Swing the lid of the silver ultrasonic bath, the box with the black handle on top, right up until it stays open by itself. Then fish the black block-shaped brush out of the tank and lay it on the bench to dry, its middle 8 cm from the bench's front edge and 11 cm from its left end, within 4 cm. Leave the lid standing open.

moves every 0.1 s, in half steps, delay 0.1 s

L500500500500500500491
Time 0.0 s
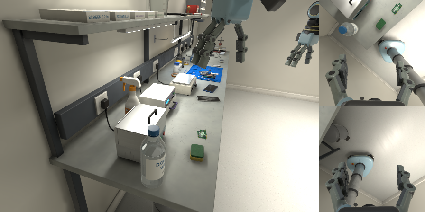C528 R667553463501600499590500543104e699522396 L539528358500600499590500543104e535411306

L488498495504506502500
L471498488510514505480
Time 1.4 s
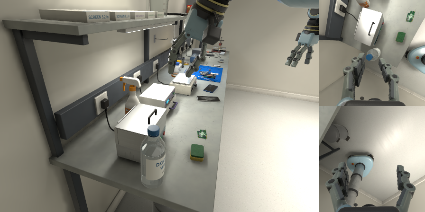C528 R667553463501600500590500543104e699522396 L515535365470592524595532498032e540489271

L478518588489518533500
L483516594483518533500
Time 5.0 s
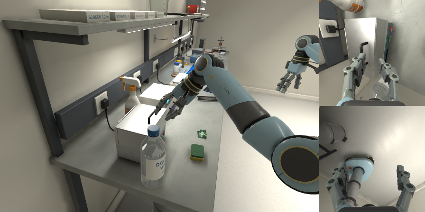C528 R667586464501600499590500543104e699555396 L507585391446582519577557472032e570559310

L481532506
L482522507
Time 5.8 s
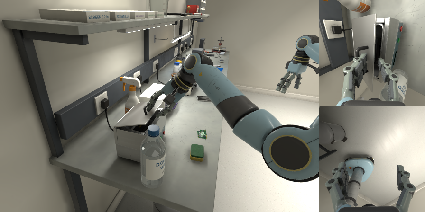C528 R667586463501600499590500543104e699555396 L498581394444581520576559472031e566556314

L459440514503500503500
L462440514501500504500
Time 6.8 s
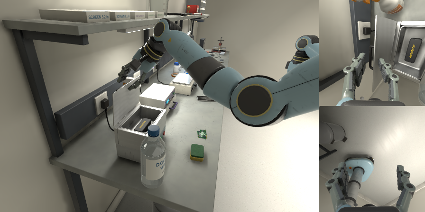C528 R667586464501600499590500543104e699555396 L472560404441578522573563473032e552539330

L468500512
L474502509500500503500
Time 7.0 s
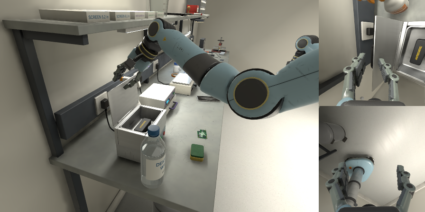C528 R667586463501600499590500543104e699555396 L468560405440577522572564473032e551536332

L484502506
hold
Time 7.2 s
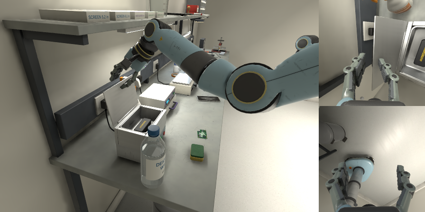C528 R667586464501600499590500543104e699555396 L465560406440577522572564473032e550534334

hold
hold
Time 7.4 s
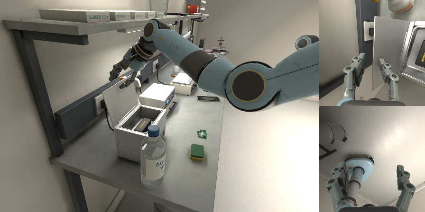C528 R667586464501600499590500543104e699555396 L465560406440577522572564473032e550534335

hold
L519500491505490496500
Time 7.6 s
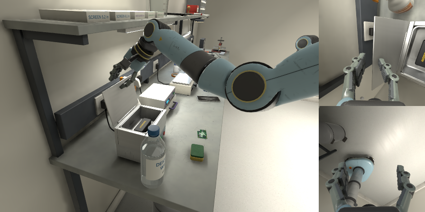C528 R667586463501600499590500543104e699555396 L465560406439577522572564473032e550534335

L537500484509480492503
L544502480511472488500
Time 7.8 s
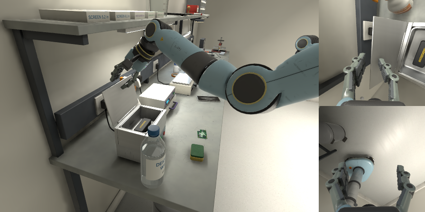C528 R667586464501600499590500543104e699555396 L467561405440577521574564478032e551535334

L541506483512468487508
L535512488511466485500
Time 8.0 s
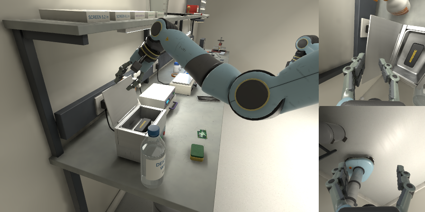C528 R667586463501600499590500543104e699555396 L472561403441579518578561488037e552537333

L528516489511464485507
L523516490512464484500
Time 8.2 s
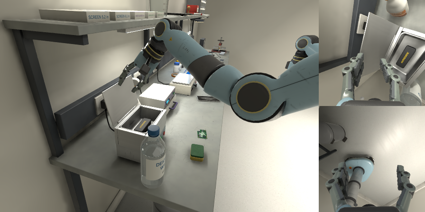C528 R667586464501600499590500543104e699555396 L475562402443581514582557501043e553538333

L521520490514466485508
L518522493514466485500
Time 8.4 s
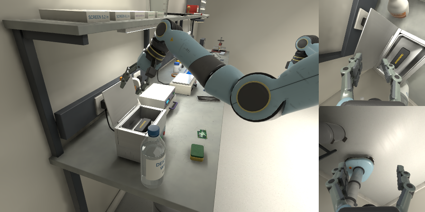C528 R667586464501600499590500543104e699555396 L477564401446584511584552514050e554538334

L518522493511466485507
L516520494511466485500
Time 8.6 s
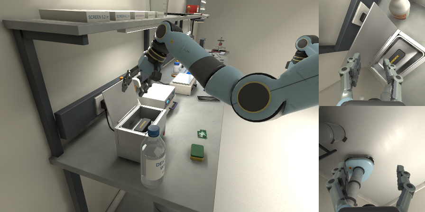C528 R667586463501600499590500543104e699555396 L479567400449586509584547527057e554539334

L516522494512466487508
L515522493514466485500
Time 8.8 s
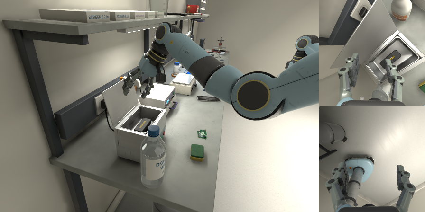C528 R667586464501600499590500543104e699555396 L481569400453588506582541539063e555538335

L516522491512466484508
L516520494511466485500
